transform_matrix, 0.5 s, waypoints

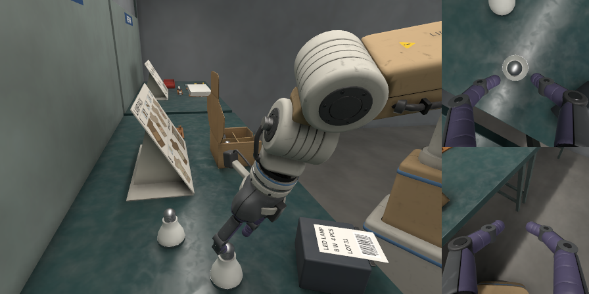R 463 -92 176, 77 1 -64, 2 -100 0, 30, tips 0 -24 146, 0 23 147. L 194 665 110, 37 0 -93, 0 -100 0, 42, tips 0 30 146, 0 -29 146. Base. Camera -32 917 422, 67 -63 -39, -68 -74 2
right matrix: 0.642 0.019 0.766 0.463 0.014 -1.000 0.013 -0.092 0.766 0.003 -0.642 0.176; gripper: 0.030; thumb: 0.000 -0.024 0.146; index: 0.000 0.023 0.147
left matrix: 0.928 -0.004 0.373 0.194 -0.003 -1.000 -0.002 0.665 0.373 0.000 -0.928 0.110; gripper: 0.042; thumb: 0.000 0.030 0.146; index: 0.000 -0.029 0.146
base: 0.000 0.000 0.000

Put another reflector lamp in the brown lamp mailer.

right matrix: 0.642 0.019 0.767 0.463 0.012 -1.000 0.014 -0.092 0.767 0.001 -0.642 0.176; gripper: 0.029
left matrix: 0.928 -0.003 0.373 0.210 -0.004 -1.000 0.001 0.667 0.373 -0.002 -0.928 0.077; gripper: 0.043; index: 0.000 -0.030 0.146
